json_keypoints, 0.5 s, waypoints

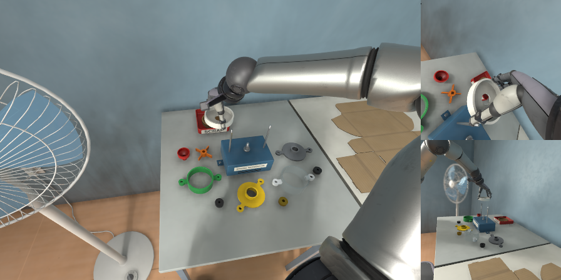R 526 -216 201, 0 0 -100, 100 -1 0, 80, tips 12 -8 104, 18 84 106, 3 85 105, -10 83 102. Base. Head -22 48. Camera 124 -32 581, 62 -26 -74, -38 -92 0
{"arm": {"points": [525.7, -216.4, 321.3, 476.0, -215.9, 201.1, 576.2, -216.8, 201.5], "thumb": [11.8, -8.2, 103.9], "index": [17.9, 83.9, 105.6], "middle": [3.3, 85.2, 105.4], "ring": [-10.3, 82.8, 102.5]}, "base": [0.0, 0.0, 0.000], "head": [-0.390, 0.832]}

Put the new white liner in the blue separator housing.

{"arm": {"points": [525.9, -216.3, 321.4, 483.8, -215.9, 201.2, 568.7, -216.7, 201.5], "thumb": [10.8, 14.8, 106.9], "index": [16.8, 72.8, 107.6], "middle": [3.2, 76.4, 105.2], "ring": [-9.6, 78.2, 102.8]}, "base": [6.3, 18.5, -0.216], "head": [-0.388, 0.832]}
